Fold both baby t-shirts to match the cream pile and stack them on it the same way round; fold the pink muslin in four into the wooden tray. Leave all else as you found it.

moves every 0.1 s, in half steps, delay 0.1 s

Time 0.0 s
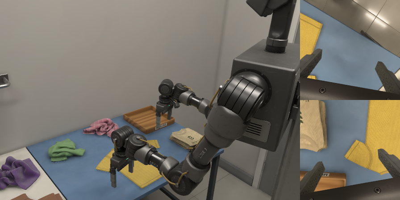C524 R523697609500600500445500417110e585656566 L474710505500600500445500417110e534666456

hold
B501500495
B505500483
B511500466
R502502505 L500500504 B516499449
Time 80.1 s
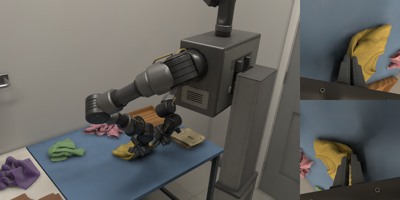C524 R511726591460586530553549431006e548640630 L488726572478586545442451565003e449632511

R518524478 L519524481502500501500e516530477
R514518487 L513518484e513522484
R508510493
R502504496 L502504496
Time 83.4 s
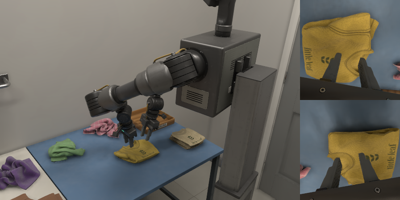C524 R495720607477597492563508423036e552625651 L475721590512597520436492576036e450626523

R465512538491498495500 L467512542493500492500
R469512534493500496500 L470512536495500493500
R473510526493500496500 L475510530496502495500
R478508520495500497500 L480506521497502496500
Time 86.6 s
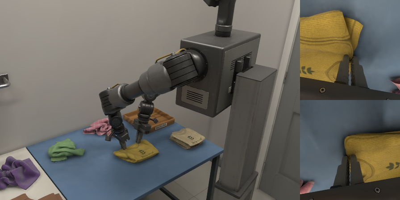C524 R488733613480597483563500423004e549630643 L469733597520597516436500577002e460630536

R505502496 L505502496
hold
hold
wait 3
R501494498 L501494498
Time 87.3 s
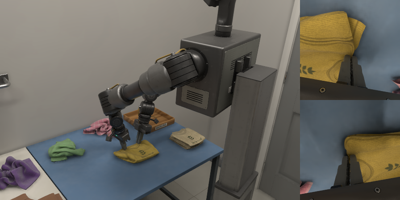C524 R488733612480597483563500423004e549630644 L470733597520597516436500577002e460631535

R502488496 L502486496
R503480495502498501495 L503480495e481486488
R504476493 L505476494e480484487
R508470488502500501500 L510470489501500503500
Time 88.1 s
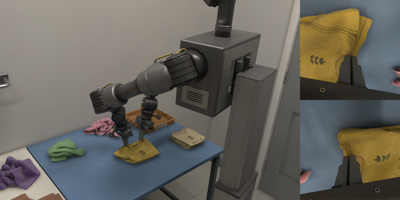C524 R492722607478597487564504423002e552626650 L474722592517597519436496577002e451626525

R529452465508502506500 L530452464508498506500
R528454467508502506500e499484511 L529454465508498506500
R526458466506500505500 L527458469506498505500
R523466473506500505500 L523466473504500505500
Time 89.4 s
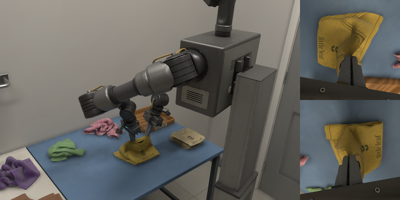C524 R500709598472596494562514423002e551623652 L482709582511596527436486575002e444624512

R517474480503502504500 L517474480501500503500
R525462470504502505500 L526462471503500504500e487484486
R530458464 L530456464504500505500e487482486
R535456459504500502500 L535456459
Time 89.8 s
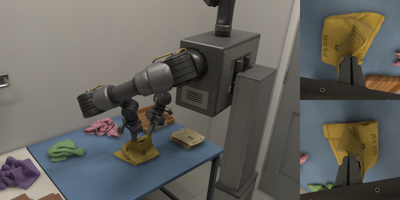C524 R504704594469595496561517423002e549622651 L485704578509595528436484575002e442621509

R533458458505502503500e452472471 L534458461504498502500
R532466460504502505500e442460463 L534468461504498502500
R531480462505500503500e439458457 L533478463505500503500
R532494465504500502500e448468453 L531494462503500504500
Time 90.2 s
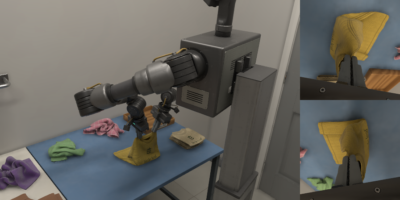C524 R511696585467594499560520423002e539615644 L492696570507595531435480574002e441620507

R529504465504500502500e452476448 L529506465503500504500
R528516467504502502500e460492446 L528516467
R528524467504502502500e469508446 L528524467504500502500
R528532467e484526449 L526532466504498502500
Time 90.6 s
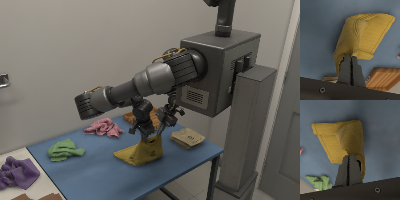C524 R516698578465594501559523423002e531613634 L498698563506594533436478574002e443624504

R526538466504500502500e493540452 L528538467
R526542466504500502500e498544452 L527540469504500502500
R527542469503500504500e501542454 L527540469504500505500
R527542469503500504500e506544454 L528542467
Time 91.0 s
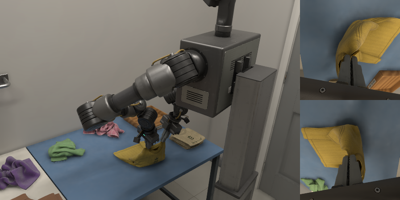C524 R522706572464593503559525423002e530621625 L503705557504593535436475573002e448633494

R528540467504500502500e507544452 L528540467504500502500
R530542464504500502500e516552447 L529542465505500503500
R531548462504502505500e524562449 L531546462
R533554458504502505500e536570449 L535552458505498503500
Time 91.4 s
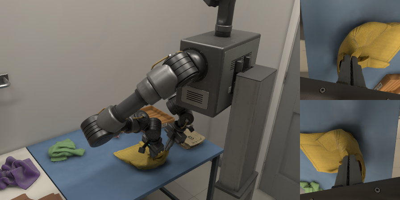C524 R527714565462593505558528424002e533632615 L509714550502593537436472572002e455642479

R535556459504500505500e550574456 L535554459507498504500
R534554461504500505500e559578468 L532552460506498505500
R532550465504500505500e564570477 L527548465506500505500
R525540473e552550486 L521540473504500505500
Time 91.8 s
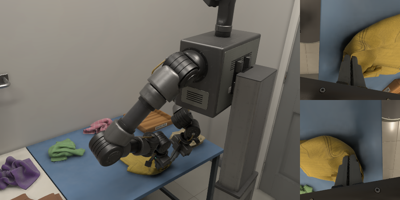C524 R534725557460591509557532424002e544646607 L516725541500592540436469571002e466649467

R519528481502500501524e538532492 L517530480504500505524
R511516488e523518499 L510516489
R505508494e514510503 L505508496
Re512506506 L503502499
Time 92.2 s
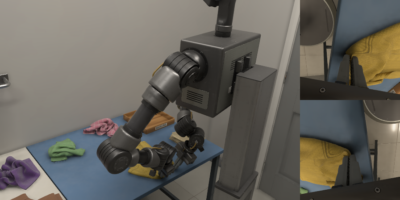C524 R537730553459591510556534425015e550651607 L519730537498591542437466570019e470651464

R502500496499500502500 L504500497
R505494494e525516504 L505494496
R508488493e541528503 L504488493
R511480492e570544504 L506480489
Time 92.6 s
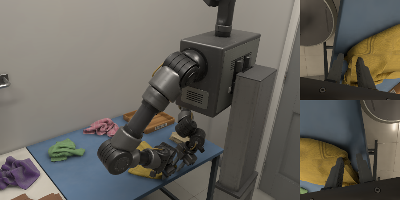C524 R538730552459590510556534425026e555655608 L519730537498591542437466570026e470651463

R511474492e591554498 L506476488
R513476493e597552496 L506476489
R509480496e583540496 L505480491
R504488500e551522497 L502488496
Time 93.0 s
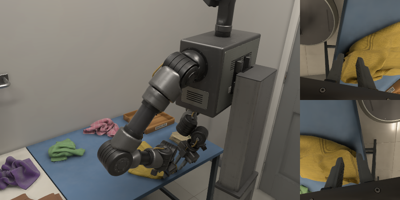C524 R540725551459591510556534424026e572664607 L520725534498591542437466570026e471650461

Re519506498
hold
hold
L500500500
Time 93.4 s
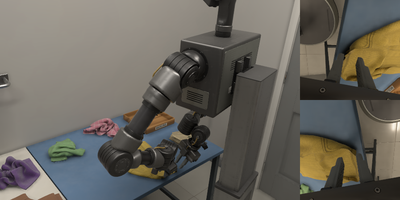C524 R540724551459590510556534425026e575665607 L520724534498591542437466570026e471651461

hold
hold
hold
B500500502
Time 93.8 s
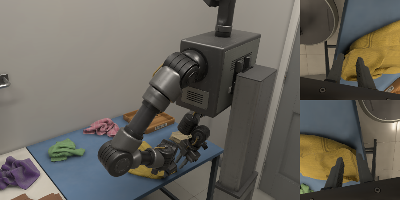C524 R540724551458590510556534425026e574665607 L520724534498591542437466570026e471651460

B500500505
B500500508
B500500509
B500500511
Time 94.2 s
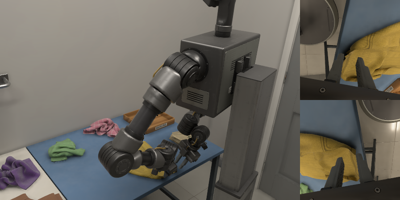C524 R540724550458590509557534426026e573665607 L520724533497591542436466569026e472651459

B500500513
B500500515
B500500516
B500500517
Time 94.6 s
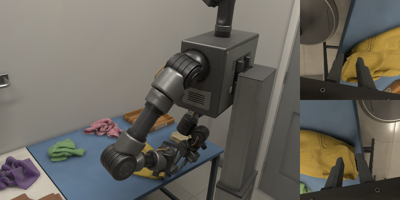C524 R539724548458590507560534428026e570665607 L520724531495591542433466566026e475651454

B500500518
B500500518
B500500518
B500500517
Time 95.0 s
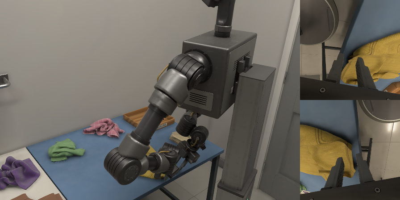C524 R538724546458590505564534431026e566665606 L520724527493591542430466563026e479651449

B500500517
B500500516
B500500515
B500500513
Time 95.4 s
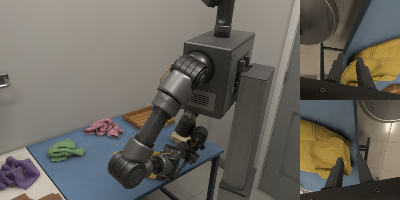C524 R537724544457590503567534434026e562665605 L520724525491591541427466559026e483651444

B500500511
B500500509
B500500507
B500500505
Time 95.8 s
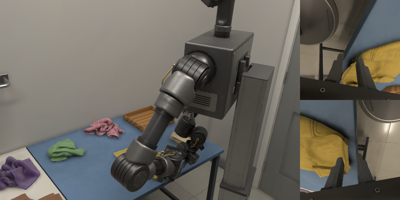C524 R537724543457590502569534436026e560665605 L521724523490591541425466557026e485651442

hold
hold
hold
hold
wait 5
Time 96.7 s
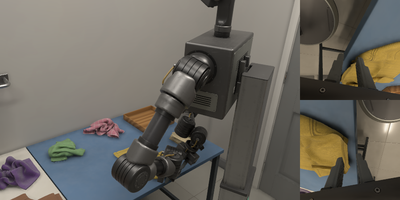C524 R537724543457590502569534436026e560665605 L521724523490591541425466557026e486651441

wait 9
R481498510499502497500 L491498504497492496500
R460494520497504496500e474484529 L480494508497484492500
R440490530498506495500e466480543 L469490513497478487500
R432490535497506494503e476480546 L466490514495474484510
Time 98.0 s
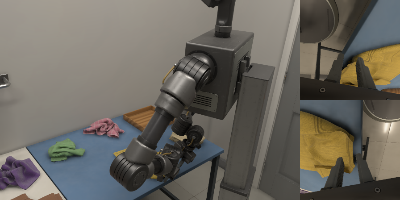C524 R530723546459591502568532434026e556663609 L517723524491592539419470550026e482649442

R426488538497506494500e488484545 L461490514495470484500
R420488542495506493500e503492538 L460490513492468485500
R414486544496508491500e510500523 L458488512492466485500
R412486544495508493500e496494512 L454486515492464485500
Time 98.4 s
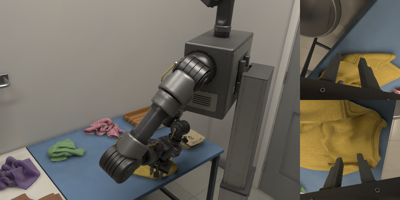C524 R514721554465594501567526430029e556661616 L509721527492594533407481532036e473644448

R411486546497508494500e472482510 L454488515491462482500
R408486547497508492500e445466515 L453488516490460484500
R409486545497508492500e436458514 L453490516489460486500
R412488544497508492500 L455490517489462486500
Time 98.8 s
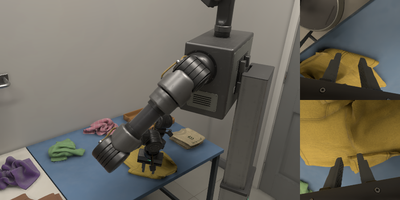C524 R496719564470595501564521426029e547656619 L500718530494596526401492507036e466642458

R420490542497508492500 L459492519489462486500
R429490538496506491500 L463492519490464488500
R436492532497504492500 L469494520489468490500
R442496529497502492500 L474496520490470493500
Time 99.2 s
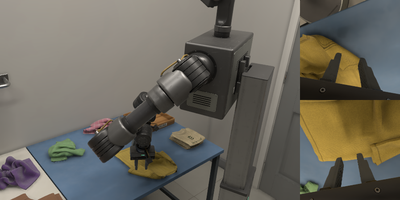C524 R481717571476597500562515423029e537649620 L492717534497598519401500483036e462640468

R451502524497500492500 L476502519490472493500e481486549
R457508523497500494500 L480508521492472494500e480480548
R460514520497500494500 L480514521491474495500e486486545
R463522519497500492500 L481520519491474495500
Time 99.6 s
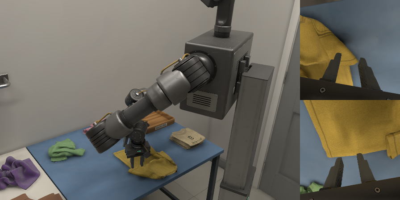C524 R472719576482598498563510423029e531643619 L488718538498599512407503464036e458637477

R464528517497500492500 L483526520491476495500
R465532516497500492500 L481530519490476497500
R467532517497500494500 L484530519492478498500
R469534516497500494500 L485530517492478498500
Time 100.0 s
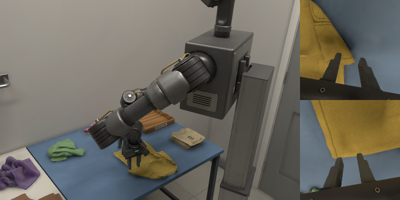C524 R465725579488599496563505423029e525639613 L484724542499600506414502449036e460639484

R473532513497500494500 L488528514492480498500
R477528510 L488526514494482499500
R479524510497500496500 L487522511496486500500
R485518508e477478448 L491516509497490501500
